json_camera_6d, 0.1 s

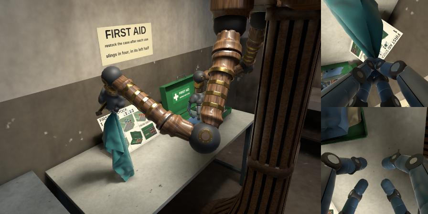R 267 63 1538, 5 92 39, -12 39 -91, 45, tips 0 -32 179, 32 0 179, 0 32 179, -32 0 179. L -230 10 1092, -15 45 88, -95 19 -26, 0, tips 0 9 181, 10 0 184, 1 -10 184, -9 0 183. Base. Camera 1678, -5 -92 -40
{"right": {"position": [0.267, 0.063, 1.538], "rotation": [0.992, -0.001, -0.126, -0.115, 0.395, -0.912], "gripper": 0.045, "thumb": [0.000, -0.032, 0.179], "index": [0.032, 0.000, 0.179], "middle": [0.000, 0.032, 0.179], "ring": [-0.032, 0.000, 0.179]}, "left": {"position": [-0.230, 0.010, 1.092], "rotation": [0.287, 0.872, -0.397, -0.946, 0.191, -0.263], "gripper": 0.000, "thumb": [0.000, 0.009, 0.181], "index": [0.010, 0.000, 0.184], "middle": [0.001, -0.010, 0.184], "ring": [-0.009, 0.000, 0.183]}, "base": [0.000, 0.000, 0.000]}

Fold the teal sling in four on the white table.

{"right": {"position": [0.267, 0.063, 1.538], "rotation": [0.992, -0.001, -0.126, -0.115, 0.395, -0.912], "gripper": 0.045, "thumb": [0.000, -0.032, 0.179], "index": [0.032, 0.000, 0.179], "middle": [0.000, 0.031, 0.179], "ring": [-0.032, 0.000, 0.179]}, "left": {"position": [-0.212, -0.009, 1.091], "rotation": [0.300, 0.869, -0.394, -0.947, 0.222, -0.231], "gripper": 0.000, "thumb": [0.000, -0.020, 0.161], "index": [-0.036, 0.000, 0.152], "middle": [0.000, 0.035, 0.153], "ring": [0.036, 0.000, 0.152]}, "base": [0.000, 0.000, 0.000]}
